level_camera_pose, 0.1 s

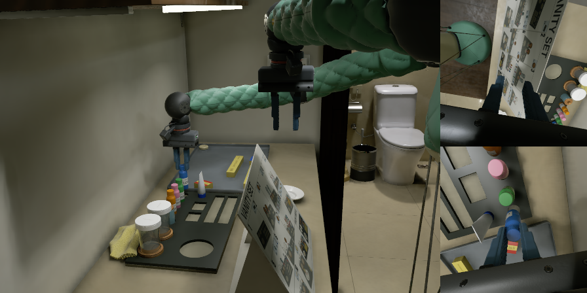R -146 498 1336, 0 100 0, -97 0 26, 20. L 131 239 873, 0 100 0, -98 1 20, 30. Base. Camera 620, -1 31 95, 100 4 0
R463624584500600500403500526020 L533560468500600500402501520030 B500500500

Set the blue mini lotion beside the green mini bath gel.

R463625584500600500403500526013
